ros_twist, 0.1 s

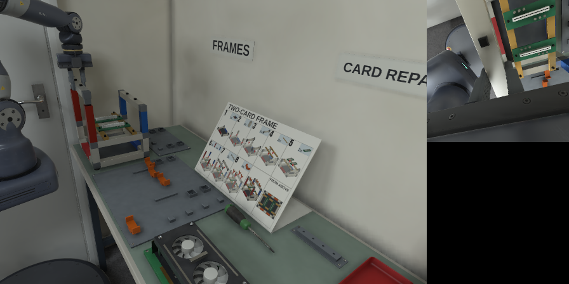R 346 115 291, 0 0 -100, 98 -21 0, 25. Base. Camera -63 -953 547, 68 61 -41, 68 -73 5

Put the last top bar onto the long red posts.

twist: {linear: {x: 0.000, y: 0.002, z: -0.028}, angular: {x: 0.00, y: 0.00, z: 0.00}}
gripper: {position: 0.000}
cmd_vel: {linear: {x: 0.000, y: 0.000}, angular: {z: 0.00}}
